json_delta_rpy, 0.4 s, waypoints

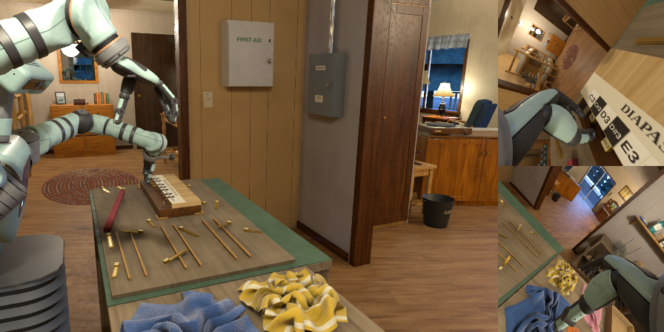R 379 -412 421, 0 0 -100, 100 0 0, 81, tips 13 -10 103, 18 89 104, 3 90 105. L 518 490 60, -18 -1 -98, 4 -100 0, 14, tips 13 -20 104, 12 -58 106, 5 -36 62. Base. Camera 258 -1178 506, 39 89 -23, 92 -40 1

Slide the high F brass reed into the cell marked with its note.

{"right": {"position": {"x": -0.3, "y": 0.0, "z": 0.1}}, "left": {"position": {"x": -1.3, "y": 16.6, "z": 44.2}, "rotation": {"roll": 0.3, "pitch": -1.3, "yaw": 0.5}, "thumb": {"thumb_x": -0.7, "thumb_y": 0.4, "thumb_z": 0.3}, "index": {"index_x": -0.1, "index_y": 0.4, "index_z": 0.0}, "middle": {"middle_x": -0.1, "middle_y": -0.2, "middle_z": 0.1}}, "base": {"forward": 0.0, "left": 0.2, "turn_left": 0.0}}
